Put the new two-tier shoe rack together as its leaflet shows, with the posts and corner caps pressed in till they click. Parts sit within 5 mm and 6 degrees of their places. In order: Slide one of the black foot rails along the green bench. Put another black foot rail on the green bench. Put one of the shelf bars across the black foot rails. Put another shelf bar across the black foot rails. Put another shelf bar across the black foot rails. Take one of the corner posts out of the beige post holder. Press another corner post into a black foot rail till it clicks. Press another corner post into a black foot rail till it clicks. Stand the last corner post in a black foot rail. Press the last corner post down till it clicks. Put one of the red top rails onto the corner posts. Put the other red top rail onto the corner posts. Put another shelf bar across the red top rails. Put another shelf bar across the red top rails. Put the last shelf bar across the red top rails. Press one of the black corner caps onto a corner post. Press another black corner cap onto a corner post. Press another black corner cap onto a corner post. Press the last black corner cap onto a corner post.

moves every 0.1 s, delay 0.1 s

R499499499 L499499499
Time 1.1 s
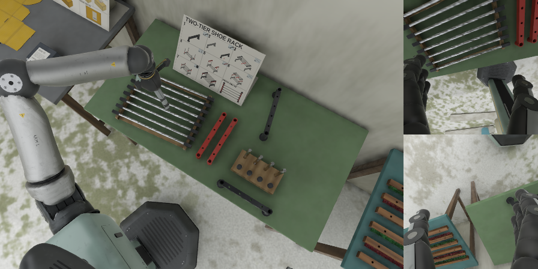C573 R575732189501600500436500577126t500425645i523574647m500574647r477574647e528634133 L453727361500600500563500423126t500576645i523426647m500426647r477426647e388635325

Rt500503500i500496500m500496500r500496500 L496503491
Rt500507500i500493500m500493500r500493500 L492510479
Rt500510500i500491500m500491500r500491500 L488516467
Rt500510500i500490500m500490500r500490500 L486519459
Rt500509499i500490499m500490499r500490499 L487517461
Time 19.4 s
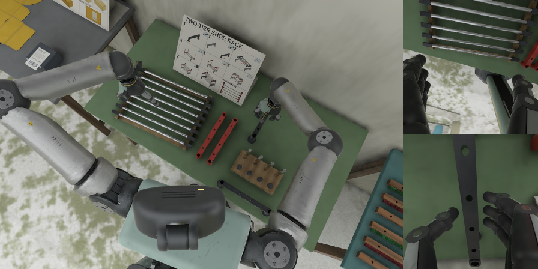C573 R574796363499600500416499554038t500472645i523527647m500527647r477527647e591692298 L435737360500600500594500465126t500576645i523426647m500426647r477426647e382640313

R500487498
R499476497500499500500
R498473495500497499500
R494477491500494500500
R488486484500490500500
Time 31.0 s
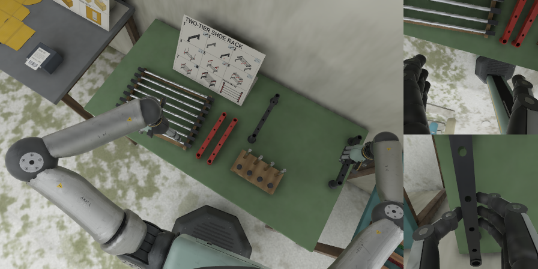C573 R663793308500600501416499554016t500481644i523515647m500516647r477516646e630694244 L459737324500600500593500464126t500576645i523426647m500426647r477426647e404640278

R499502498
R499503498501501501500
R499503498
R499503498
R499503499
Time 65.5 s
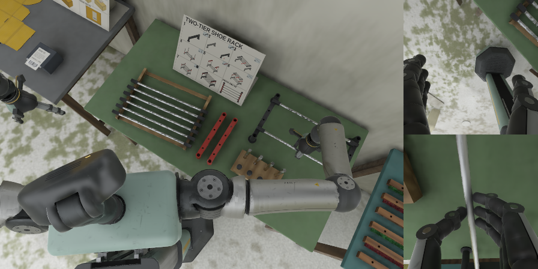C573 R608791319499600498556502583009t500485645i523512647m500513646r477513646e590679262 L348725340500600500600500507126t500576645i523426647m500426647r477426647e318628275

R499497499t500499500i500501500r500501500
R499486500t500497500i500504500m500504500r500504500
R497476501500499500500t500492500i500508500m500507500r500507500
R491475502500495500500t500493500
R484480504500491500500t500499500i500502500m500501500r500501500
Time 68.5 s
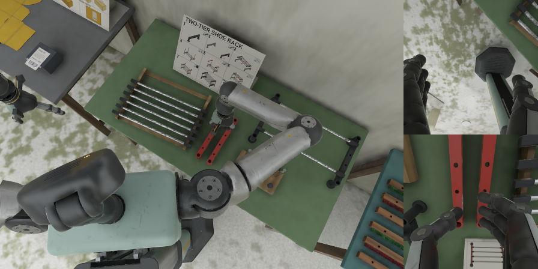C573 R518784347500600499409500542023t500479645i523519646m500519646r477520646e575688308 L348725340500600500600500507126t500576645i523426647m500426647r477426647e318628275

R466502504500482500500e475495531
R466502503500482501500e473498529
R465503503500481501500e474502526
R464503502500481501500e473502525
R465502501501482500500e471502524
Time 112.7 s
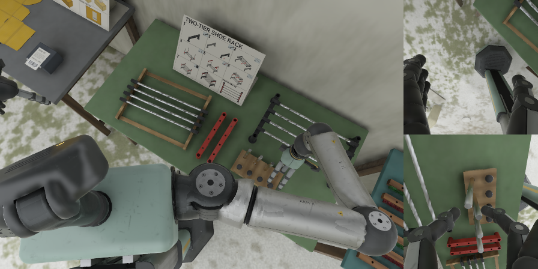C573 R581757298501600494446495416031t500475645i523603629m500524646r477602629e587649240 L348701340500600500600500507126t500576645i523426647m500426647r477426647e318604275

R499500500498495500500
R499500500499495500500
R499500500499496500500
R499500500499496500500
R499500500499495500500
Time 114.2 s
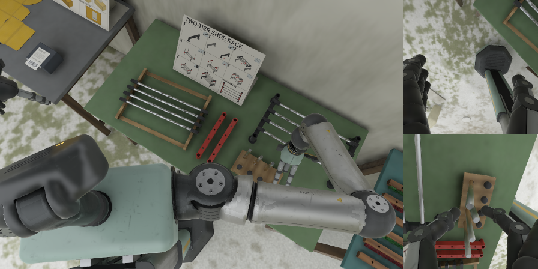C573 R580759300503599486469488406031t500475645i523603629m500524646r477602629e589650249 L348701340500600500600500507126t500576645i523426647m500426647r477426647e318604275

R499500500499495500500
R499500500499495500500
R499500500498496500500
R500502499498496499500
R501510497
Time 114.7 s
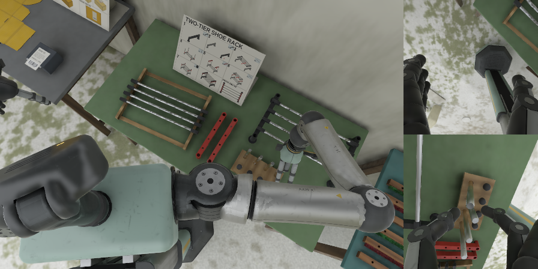C573 R580759300504599484476485404031t500475645i523603629m500524646r477602629e589650251 L348701340500600500600500507126t500576645i523426647m500426647r477426647e318604275

R501520496500499500500
R501527494
R501532493
R501532493
R501531493
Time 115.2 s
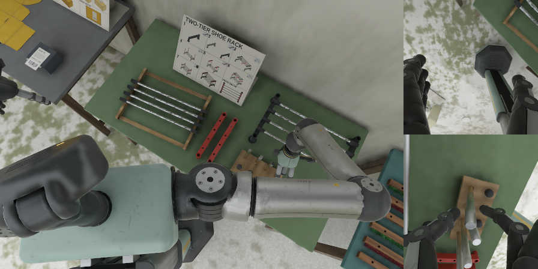C573 R581773298504598483478484404031t500475645i523603629m500524646r477603629e590652257 L348701340500600500600500507126t500576645i523426647m500426647r477426647e318604275

R501528494
R501523495t500501500m500499500
R500514496t500504500m500495500
R500505498
Rt500504500m500495500
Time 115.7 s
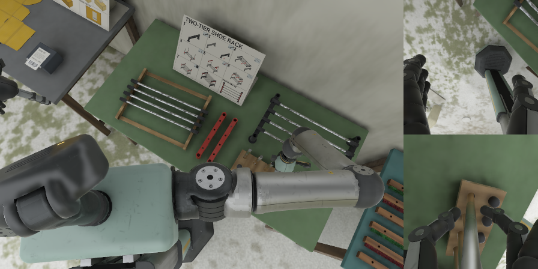C573 R582785296504598483478484404027t500476645i523603629m500521646r477603629e590656264 L348701340500600500600500507126t500576645i523426647m500426647r477426647e318604275

R499499499t500504500m500495500
Rt500504500m500495500
Rt500504500m500495500
Rt500504500m500495500
Rt500504500m500495500
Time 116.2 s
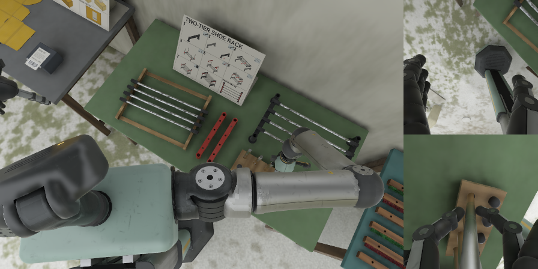C573 R582785296504598483478485404013t500483645i523603629m500514647r477603629e590656264 L348701340500600500600500507126t500576645i523426647m500426647r477426647e318604275

Rt500504501m500501500
Rt500503499i500499501m500494497r500499501
Rt500508496i500495504m500484492r500496504
Rt500514493i500494505m500474487r500494505
R499498499t500515493i500494505r500493505
R499492500i500494505r500492506
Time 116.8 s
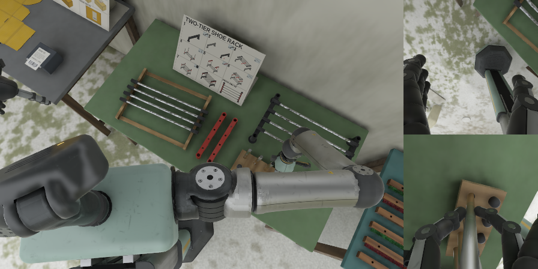C573 R582785296504598483478485404009t500485644i523599632m500512646r477599632e590656264 L348701340500600500600500507126t500576645i523426647m500426647r477426647e318604275

R499486501i500494505r500495503
R499484501i500493505r500498501
R499484502i500494504
R499485502
R499486501i500496502r500504498e500499491 Le499500501
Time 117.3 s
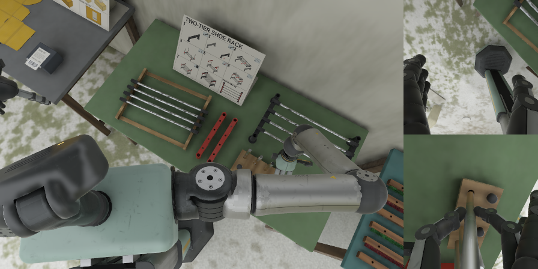C573 R581779297504599483478485404009t500485644i523589640m500511646r477585642e590654260 L348701340500600500600500507126t500576645i523426647m500426647r477426647e318604275

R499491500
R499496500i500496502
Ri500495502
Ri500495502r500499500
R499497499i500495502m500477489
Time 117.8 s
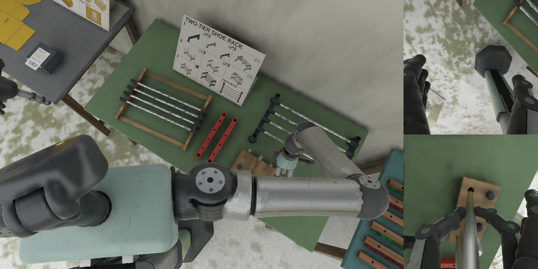C573 R581775298504599483478485404009t500485644i523583643m500511646r477589640e590653258 L348701340500600500600500507126t500576645i523426647m500426647r477426647e318604275

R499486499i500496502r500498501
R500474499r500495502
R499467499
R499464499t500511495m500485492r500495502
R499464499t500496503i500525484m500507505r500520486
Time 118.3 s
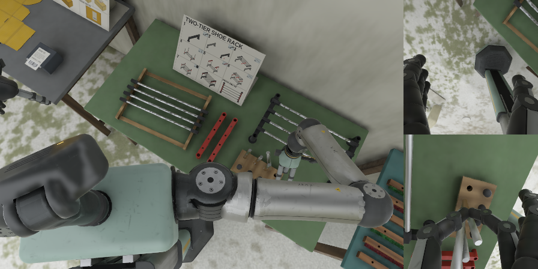C573 R581766298505599484478485404000t500490642i523578645m500502642r477583643e589651252 L348701340500600500600500507126t500576645i523426647m500426647r477426647e318604275

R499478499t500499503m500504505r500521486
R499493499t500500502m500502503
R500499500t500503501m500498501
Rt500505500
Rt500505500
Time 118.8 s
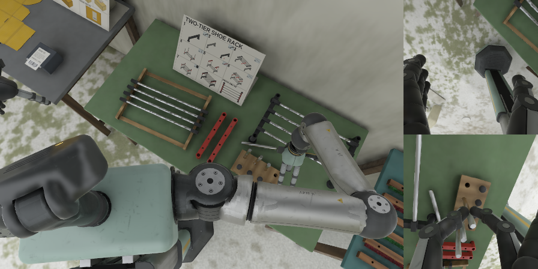C573 R581756298505598483478485404000t500489645i523602630m500506647r477602630e588649248 L348701340500600500600500507126t500576645i523426647m500426647r477426647e318604275

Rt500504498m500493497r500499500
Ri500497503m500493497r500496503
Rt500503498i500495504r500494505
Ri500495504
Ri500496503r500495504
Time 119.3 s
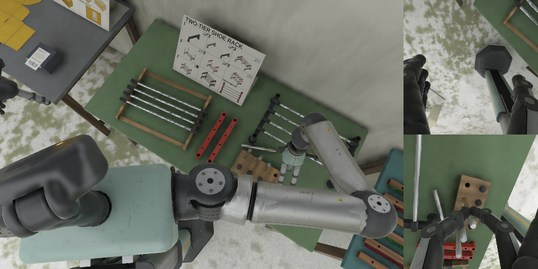C573 R581756298505598483478485404000t500491645i523600632m500505647r477599632e588649248 L348701340500600500600500507126t500576645i523426647m500426647r477426647e318604275

Ri500495504r500494504
Ri500495504
R498499499501501500500t500501499i500497502m500497498r500499501
R496499499502502499500t500493500i500503497m500507500r500505497
R495500499502503499500t500486500i500509493m500517500r500509493
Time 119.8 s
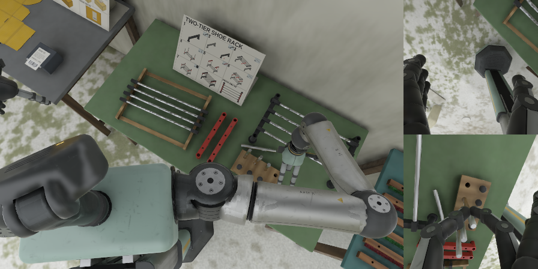C573 R581756298504599484477485404000t500491645i523593637m500505647r477592637e588649248 L348701340500600500600500507126t500576645i523426647m500426647r477426647e318604275

R494500499502503499500t500485500i500509492m500518500r500508493
R494500499502503499500r500504496
R495501499502503500500m500506500r500503498
R495501499502503500500i500504496
R495500499502503499500t500499500i500504496r500504496
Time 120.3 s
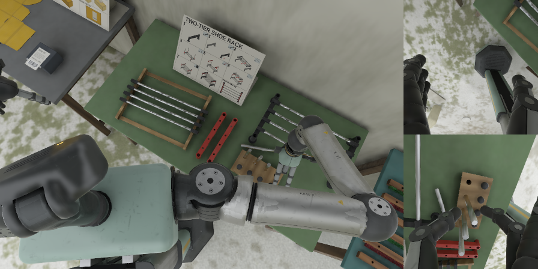C573 R578757298505599487472489405029t500476645i523599632m500523647r477599633e588648247 L348701340500600500600500507126t500576645i523426647m500426647r477426647e318604275

R495500499502503499500
R494500499502503499500
R494500499502503499500
R495500499503503499500
R495500499503503499500i500504496
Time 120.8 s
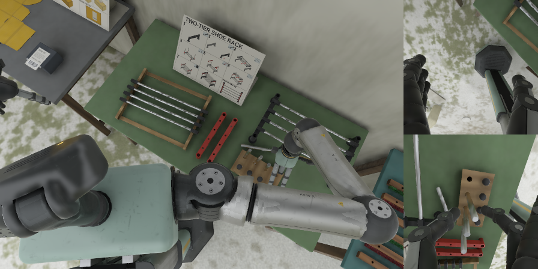C573 R576757298506599490466493406031t500475645i523599633m500523647r477602629e588648245 L348701340500600500600500507126t500576645i523426647m500426647r477426647e318604275

R495500498502502500500
R495501499502503500500
R495501499502503499500i500504496
R495500499502503499500
R494500499502503499500
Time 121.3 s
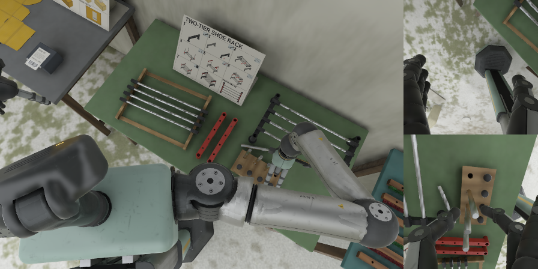C573 R573758298507600494461497408031t500475645i523598633m500523647r477602629e588647244 L348701340500600500600500507126t500576645i523426647m500426647r477426647e318604275

R495500499502503499500i500504496
R495500499502503499500
R495500499502503499500
R495500499502503499500
R494501499502503500500i500506494
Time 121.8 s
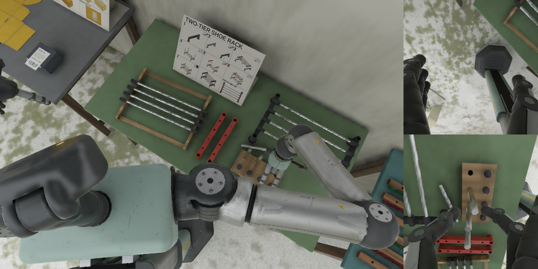C573 R571758298509600497456501410031t500475645i523598633m500523647r477602629e587647243 L348701340500600500600500507126t500576645i523426647m500426647r477426647e318604275

R494501499503502500500
R495500498503503499500i500504496
R495500499502503499500i500504496
R495500499502503499500
R495500499502503499500i500504496
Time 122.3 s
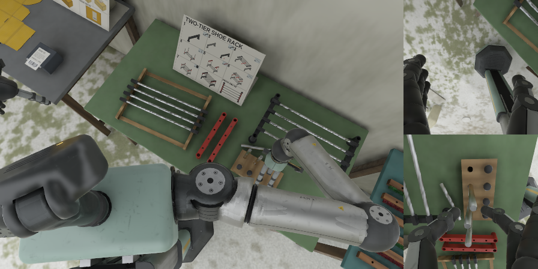C573 R568759298510600501451506413031t500475645i523598633m500523647r477602629e587647242 L348701340500600500600500507126t500576645i523426647m500426647r477426647e318604275

R495500499502503499500
R495501499502503499500
R496500499e500504498
R498500499i500504496e500503498
R499499499501500500500
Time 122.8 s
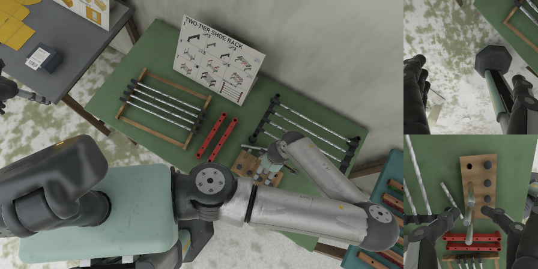C573 R566759299511599504447509416031t500475645i523598633m500523647r477602629e587648242 L348701340500600500600500507126t500576645i523426647m500426647r477426647e318605275

hold
hold
R500504499i500504496
R501511499
R502518499
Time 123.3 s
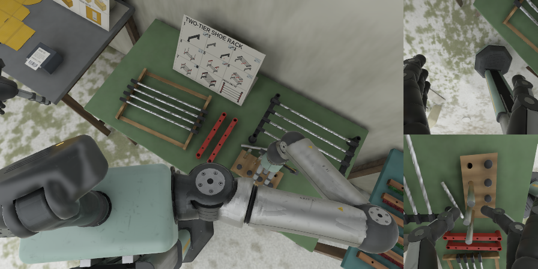C573 R565760299511599504447510416031t500475645i523598633m500523647r477602629e587648242 L348701340500600500600500507126t500576645i523426647m500426647r477426647e318605275

R503524500
R503529501i500504496
R504531500
R504532500500500499500
R504532500
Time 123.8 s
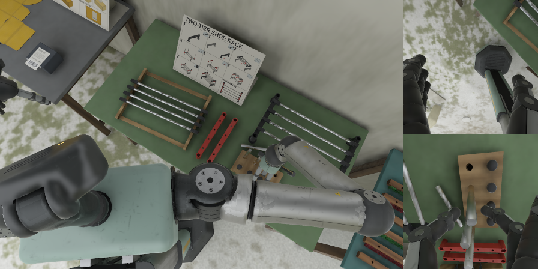C573 R567774299511599504447509416031t500475645i523597634m500523647r477603629e589651250 L348701340500600500600500507126t500576645i523426647m500426647r477426647e318605275

R503527500i500504496
R503522499i500505495
R501514499t500503500m500496500
R500506499t500505500m500495500
Rm500495500
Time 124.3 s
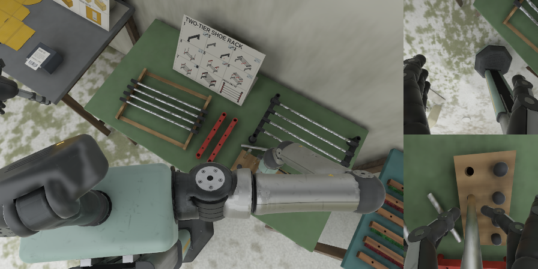C573 R569788300512599504446510416030t500475645i523597634m500523647r477603629e590656261 L348701340500600500600500507126t500576645i523426647m500426647r477426647e318605275

Rt500505500m500495500
Rt500504500m500495500
Rt500504500m500495500
Rt500504500m500495500
Rt500504500m500495500
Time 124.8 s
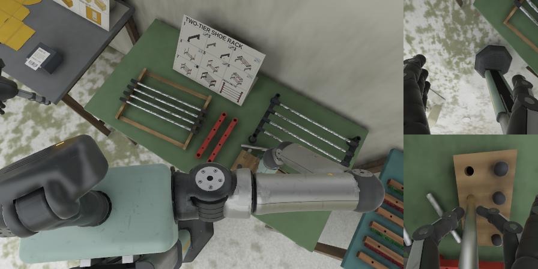C573 R569788300512599504446510416015t500482645i523598633m500514647r477603629e590656262 L348701340500600500600500507126t500576645i523426647m500426647r477426647e318605275

Rt500501500m500498499
Rt500507497i500503497m500488494r500497503
Rt500513494i500500499m500479489r500495504
Rt500516492i500497502m500476487r500494505
Rt500515493i500496503m500477488r500494505
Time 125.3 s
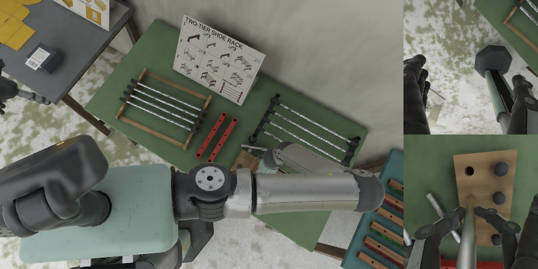C573 R569788300512599504446510416010t500484644i523595635m500512646r477599632e590656261 L348701340500600500600500507126t500576645i523426647m500426647r477426647e318605275

R500493499i500497502m500476488r500494505
R500482499t500515494i500499501r500493505
R499474499r500493504e499491478
R499473499i500501499r500493504e499494477
R499473500r500493504
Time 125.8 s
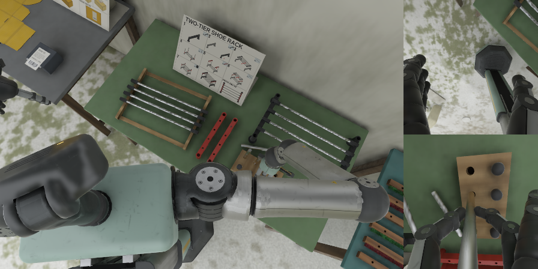C573 R569779300512599504447510416009t500485644i523589640m500512646r477588640e589653253 L348701340500600500600500507126t500576645i523426647m500426647r477426647e318604275

R499473500r500493504
R500473499i500502499r500493504
R500473500r500494503
R499474500
R499474499
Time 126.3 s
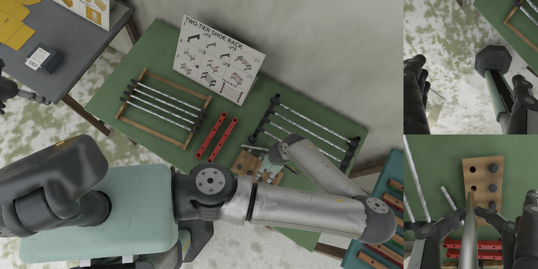C573 R569766300512599504447510416009t500485644i523587641m500512646r477580644e588649245 L348701340500600500600500507126t500576645i523426647m500426647r477426647e318604275

R500473499
R500472499e496497486
R500474500e497499487
R502476500
R507481503500500501500
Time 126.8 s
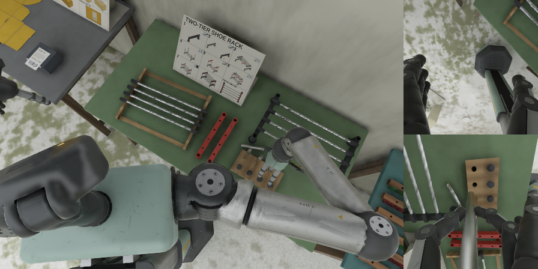C573 R569752300512599504447510416009t500485644i523588641m500512646r477579645e586647238 L348701340500600500600500507126t500576645i523426647m500426647r477426647e318605275

R514490506
R520495508500501501500
R523499508
R525501509500500501500
R525501508499500501500
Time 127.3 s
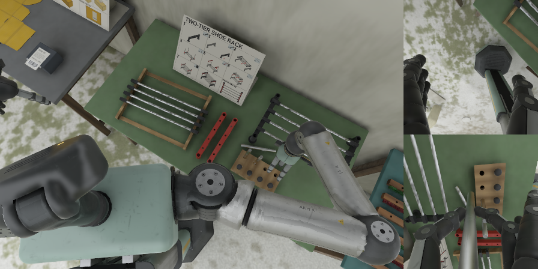C573 R578748304510599504446509416009t500485644i523588641m500512646r477579645e585646236 L348701340500600500600500507126t500576645i523426647m500426647r477426647e318605275

R525501507
R524502507e502505505
R524502508500501501500
R525502507
R525501506
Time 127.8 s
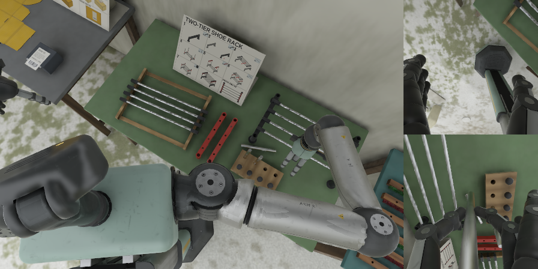C573 R592749308508600502445507417009t500485644i523588641m500512646r477579645e587647240 L348701340500600500600500507126t500576645i523426647m500426647r477426647e318605275

R525501505500500500500
R525501505500500501500
R525501504
R526501504
R525501503500501501500
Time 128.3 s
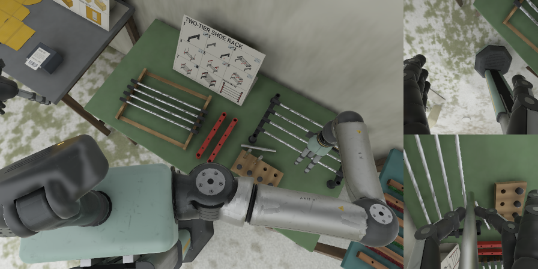C573 R606750311507600502445505417009t500485644i523588641m500512646r477579645e588648244 L348701340500600500600500507126t500576645i523426647m500426647r477426647e318605275

R525501502e502505509
R526501500e502507509
R524501499500500500500
R525501497
R525502495499500501500
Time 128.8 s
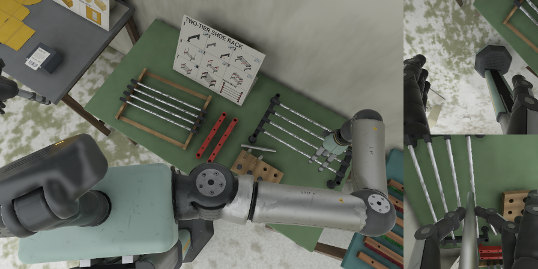C573 R621752312505600502444504417009t500485644i523588641m500512646r477579645e589650249 L348701340500600500600500507126t500576645i523426647m500426647r477426647e318604276

R525501495
R524501494500501500500
R524500491500501500500
R523500488
R520501486500500501500t500515493m500477489r500499500
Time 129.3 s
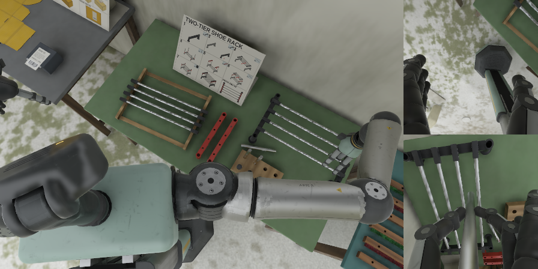C573 R634753309503600501443503418009t500485644i523588641m500512646r477579645e589651255 L348701340500600500600500507126t500576645i523426647m500426647r477426647e318604276

R518501482
R516500480
R514501478499501501500
R512501477
R510501476
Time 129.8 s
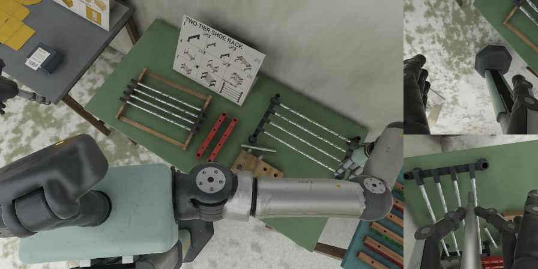C573 R644755299501600500442500418009t500485644i523588641m500512646r477577645e590651257 L348701340500600500600500507126t500576645i523426647m500426647r477426647e318604276

R508501474500500501500e500501492
R505501474
R504503476
R503506480499500501500
R502511484
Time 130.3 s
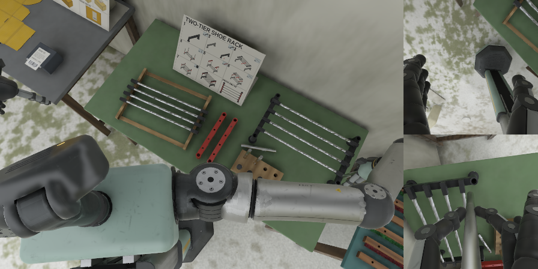C573 R648757285499600499442499418009t500485644i523588641m500512646r477577645e589651253 L348701340500600500600500507126t500576645i523426647m500426647r477426647e318605275

R501516490
R500520494
R500521497
R499520498
R499514498
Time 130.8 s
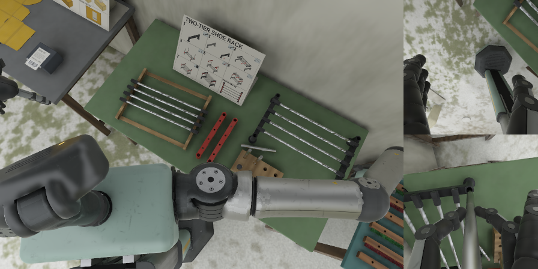C573 R648768282498600499442498418009t500485644i523588641m500512646r477577645e590654257 L348701340500600500600500507126t500576645i523426647m500426647r477426647e318605275

R499506498
hold
hold
hold
R499500500
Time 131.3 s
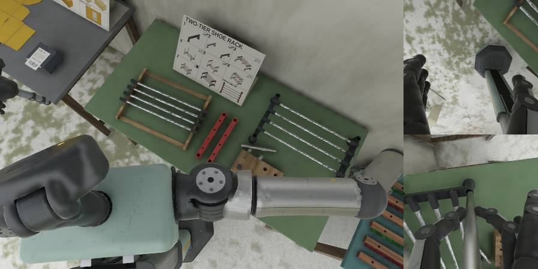C573 R648770282499600499442498418009t500485644i523588641m500512646r477577645e590655258 L348701340500600500600500507126t500576645i523426647m500426647r477426647e318605275

R500502500501500499500
R500504500
R500504499
R499504499501500500500
R499504499
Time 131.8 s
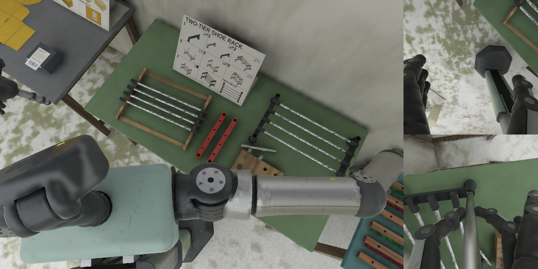C573 R648773282499600500442500418009t500485644i523588641m500512646r477577645e590656259 L348701340500600500600500507126t500576645i523426647m500426647r477426647e318605275

R499504499
R499503500
R499504499
R499504499
R499504499
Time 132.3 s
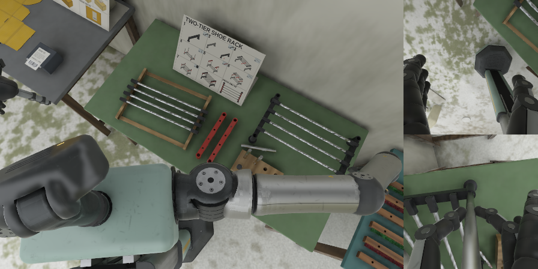C573 R648775282499600500442500418009t500485644i523588641m500512646r477577645e590657260 L348701340500600500600500507126t500576645i523426647m500426647r477426647e318605275

R499504499
R499504499
R499504499
R499504499
R499504499t500514494m500477489
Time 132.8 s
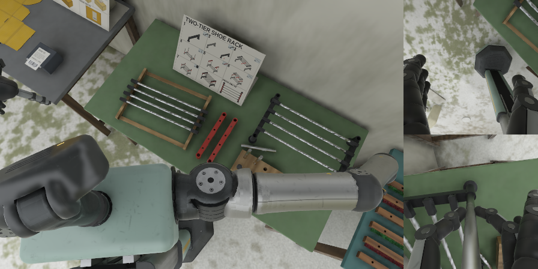C573 R648778282499600500442500418009t500485644i523588641m500512646r477577645e590658262 L348701340500600500600500507126t500576645i523426647m500426647r477426647e318605275

R499504499t500507498m500489496
R499504499t500499500m500499500
R499504499m500501500
R499506499t500499500
R500506499t500499500m500501500e499500507
